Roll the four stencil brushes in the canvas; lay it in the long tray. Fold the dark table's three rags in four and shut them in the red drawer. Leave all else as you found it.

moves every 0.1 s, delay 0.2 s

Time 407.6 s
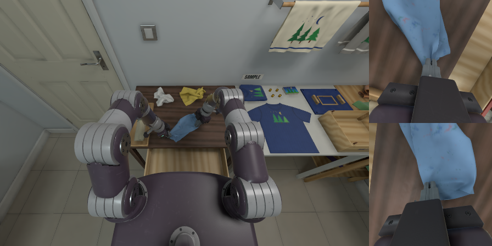C558 R522710378468594487452496588003e545603341 L479707355533594509528500404002e459589322 E500557

R500501497499500499495
hold
R500502498
hold
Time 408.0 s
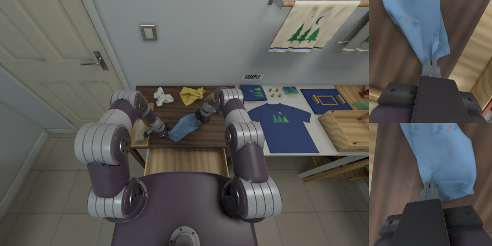C558 R521710378468594486452497588002e545603341 L479707355533594509528500404002e459589322 E500557

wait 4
R501497497500502500500 L500496500500499500500
R502491495500503499500 L500491500500498501500
R503482494499504499500 L500485500500497501500
R503475492499506498500 L500481499500496502500
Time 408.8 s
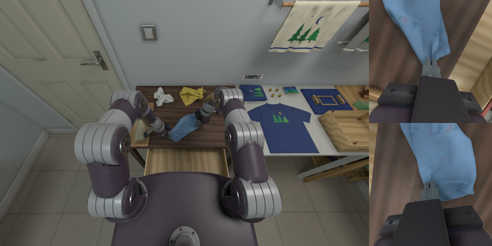C558 R522710378468594486452497588002e545602341 L479707355533594509528500404002e459588322 E500557

R504470490499507498500 L500477499500496502500
R505467489500508497500 L500473499500498502500
R505464487501509497500 L500469499501501503500
R504463485502509498500 L500467498502504504500
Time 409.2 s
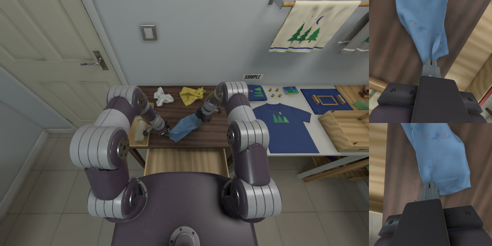C558 R523701375470595489460498592002e545591338 L478699356530595511533501406002e460581320 E500557

R504462482503509498500 L500464497502507504500
R505461481504509498500 L500462496503509504500
R505460481505509498500e501476484 L501461496503509504500e503467487
R505460481505509498500 L501461496504508504500
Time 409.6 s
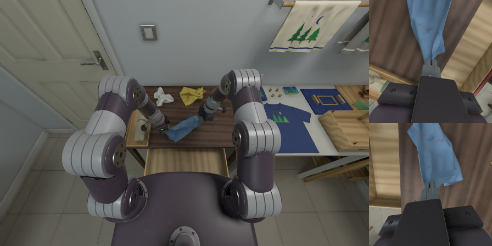C558 R525686369472596496473496596002e546573331 L478686356526596513528505404002e461569315 E500557

R504460481505508498500 L501461495504508503500
R503460481504507498500 L501461494504508503500
R502460482504507499500 L501460493504507502500
R503460483504507499500 L501460493504506502500
